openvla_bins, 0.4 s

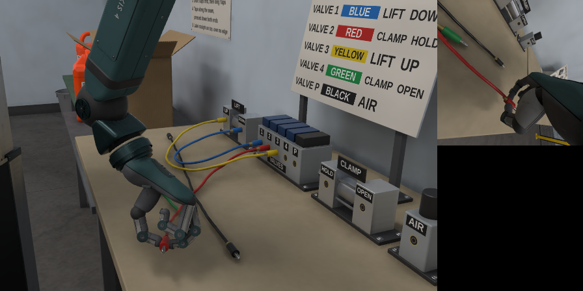R -80 155 670, -10 99 -7, 99 9 -9, 1, tips 18 35 105, 21 57 108, 7 44 63. Base. Camera 406, 1 -95 -32

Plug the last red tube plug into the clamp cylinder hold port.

165 92 150 111 40 131 0 129 132 126 129 124 125 128 129 127 128 128 128
